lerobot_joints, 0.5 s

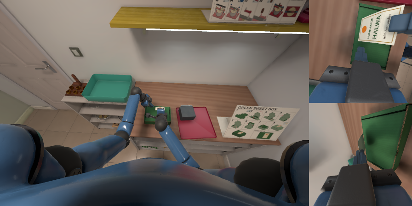R joints -38 -6 110 -33 -62 131, 506 -21 1026, 79 1 -61, -61 -2 -79, 0. L joints -7 19 83 26 -93 -79, 565 54 986, 8 -45 -89, -100 -2 -7, 0. Torso joints 821. Base. Camera 101 4 1735, 55 3 -83, 5 -100 0
{"right_j1.pos": -37.8, "right_j2.pos": -6.3, "right_j3.pos": 110.3, "right_j4.pos": -32.8, "right_j5.pos": -62.1, "right_j6.pos": 130.7, "right_grip.pos": 0, "left_j1.pos": -7.4, "left_j2.pos": 19.0, "left_j3.pos": 83.0, "left_j4.pos": 26.2, "left_j5.pos": -93.1, "left_j6.pos": -78.8, "left_grip.pos": 0, "t1.pos": 821.4, "forward.pos": 0.0, "left.pos": 0.0, "turn_left.pos": 0.0}

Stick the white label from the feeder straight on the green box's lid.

{"right_j1.pos": -38.3, "right_j2.pos": -9.1, "right_j3.pos": 107.3, "right_j4.pos": -35.2, "right_j5.pos": -56.5, "right_j6.pos": 135.2, "right_grip.pos": 4, "left_j1.pos": -11.0, "left_j2.pos": 19.8, "left_j3.pos": 79.8, "left_j4.pos": 25.6, "left_j5.pos": -89.3, "left_j6.pos": -76.6, "left_grip.pos": 0, "t1.pos": 821.4, "forward.pos": -0.1, "left.pos": 0.0, "turn_left.pos": 0.0}
